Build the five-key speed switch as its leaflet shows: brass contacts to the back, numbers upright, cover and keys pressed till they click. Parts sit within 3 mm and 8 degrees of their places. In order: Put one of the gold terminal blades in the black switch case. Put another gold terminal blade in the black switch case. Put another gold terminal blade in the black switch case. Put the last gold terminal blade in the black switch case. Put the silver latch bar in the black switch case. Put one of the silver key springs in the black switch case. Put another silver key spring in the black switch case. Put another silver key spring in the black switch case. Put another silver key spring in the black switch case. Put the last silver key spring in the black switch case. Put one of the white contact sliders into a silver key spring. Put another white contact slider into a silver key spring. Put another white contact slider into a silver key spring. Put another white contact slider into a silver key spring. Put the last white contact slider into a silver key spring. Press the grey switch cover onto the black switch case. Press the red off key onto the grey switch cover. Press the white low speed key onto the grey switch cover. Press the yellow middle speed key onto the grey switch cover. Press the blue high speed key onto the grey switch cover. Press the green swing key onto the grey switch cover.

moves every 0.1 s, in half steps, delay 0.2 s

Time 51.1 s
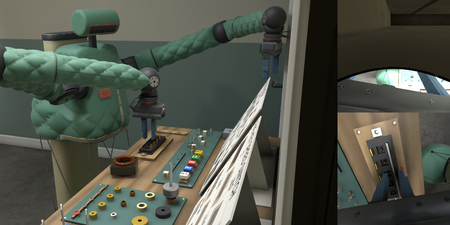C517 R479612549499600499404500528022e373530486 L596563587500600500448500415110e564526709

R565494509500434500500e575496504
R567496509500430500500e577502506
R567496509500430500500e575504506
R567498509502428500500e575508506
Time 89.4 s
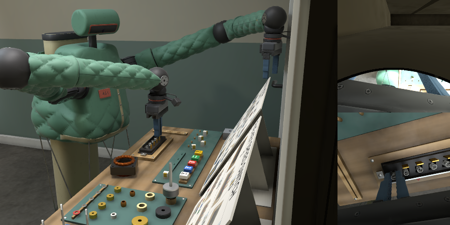C517 R486615561500600500469500405011e388535485 L596563587500600500448500415110e564526709

hold
hold
R500498502
hold
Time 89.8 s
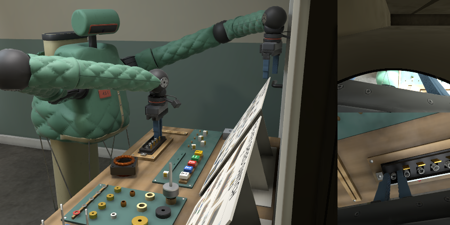C517 R486616561500600500469500405016e388536485 L596563587500600500448500415110e564526709

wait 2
R498484502
R500474504e504488504
R510466503500504500500
R524468504500510500509
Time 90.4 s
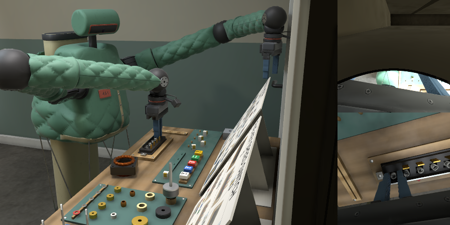C517 R486615561500600500469500405016e388536485 L596563587500600500448500415110e564526709

R551476506500518500500
R575488508500526500500e576482518
R591496509500532500500e590480525
R597496508498536500500
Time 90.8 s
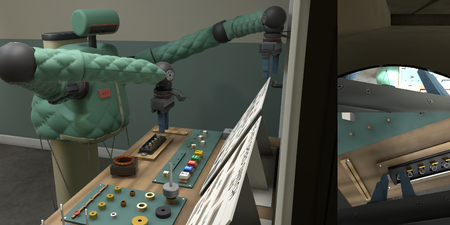C517 R491610561500600500462500407025e392532487 L596563587500600500448500414110e564526709

R599496508498536498500
R597498508500536498500e595494530
R583504507500530498500e581498528
R569510506500524498500e570506524
